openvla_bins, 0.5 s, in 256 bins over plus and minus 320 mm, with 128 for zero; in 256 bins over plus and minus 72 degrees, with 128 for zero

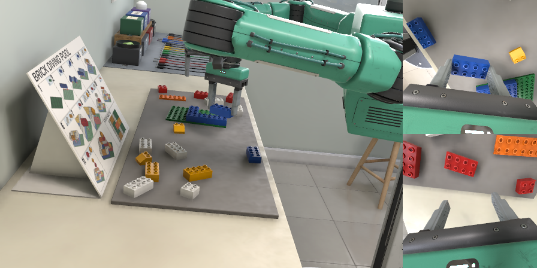R -11 -228 1759, -10 92 37, -95 2 -31, 78. L 60 -73 1312, -10 93 36, -85 -27 46, 62. Base. Camera 523, 10 -93 -37

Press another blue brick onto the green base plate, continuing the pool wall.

128 128 128 128 128 128 182 130 108 177 130 105 119 122 128 128 128
